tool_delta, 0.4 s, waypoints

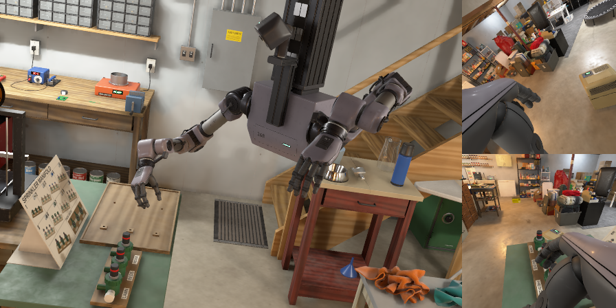R -160 920 1778, 49 83 -27, -48 0 -88, 70, tips 15 4 124, 24 89 125, 5 89 126, -11 40 66, -27 38 59. L 279 513 1209, 0 100 0, 63 0 77, 96, tips 15 12 123, 26 -105 124, 5 -106 125, -16 -106 122, -40 -102 103. Base. Camera 1148, 6 36 93, 99 -16 0

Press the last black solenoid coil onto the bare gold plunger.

done
